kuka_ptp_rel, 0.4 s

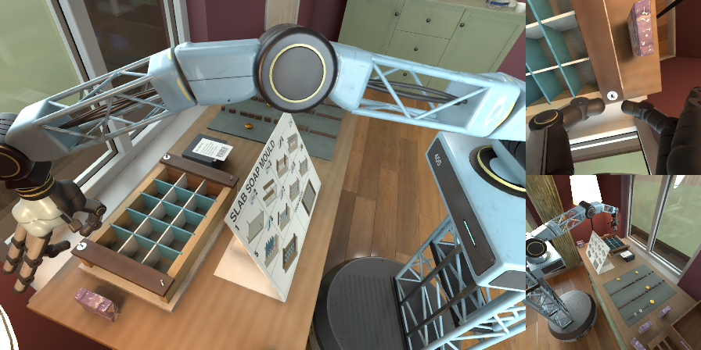R joints -7 74 17 38 -17 69 -41, 978 193 122, 1 0 -100, 52 85 1, 24, tips 0 -25 158, 30 123 158, 0 22 160, -30 120 161. Torso joints 604. Base. Camera 549 500 726, 4 -70 -72, -99 -12 6

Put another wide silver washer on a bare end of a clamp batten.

PTP_REL {A1 6.01, A2 -10.01, A3 2.99, A4 16.38, A5 -2.68, A6 -5.26, A7 4.55}
GRIP(25.6)
SET_ring({ring_x 0.0, ring_y 1.1, ring_z -0.1})
